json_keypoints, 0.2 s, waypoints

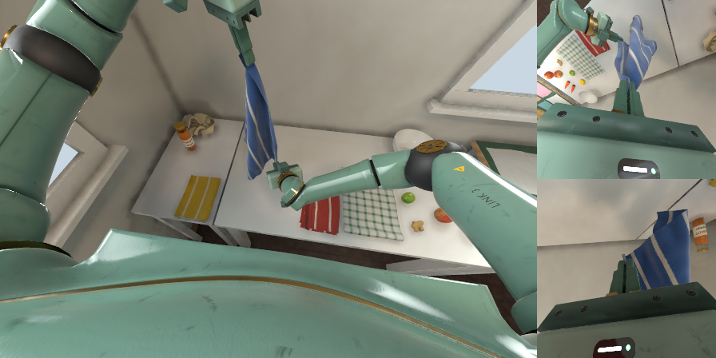R 478 32 185, 78 34 -52, -41 91 -2, 2. L 491 110 551, 13 -21 -97, 71 70 -6, 2. Base. Head 8 60. Camera 94 9 746, 50 7 -87, 14 -99 0
{"right": {"points": [384.3, -9.1, 247.8, 482.3, 22.1, 185.1, 473.2, 42.1, 184.7]}, "left": {"points": [475.4, 135.0, 666.9, 498.6, 117.6, 550.0, 483.0, 102.2, 551.2]}, "base": [0.0, 0.0, 0.000], "head": [0.140, 1.046]}

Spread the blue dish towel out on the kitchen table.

{"right": {"points": [384.2, -9.1, 247.7, 482.0, 22.8, 185.0, 473.5, 41.4, 184.7]}, "left": {"points": [475.3, 134.9, 667.1, 497.8, 116.8, 550.2, 483.6, 102.8, 551.3]}}
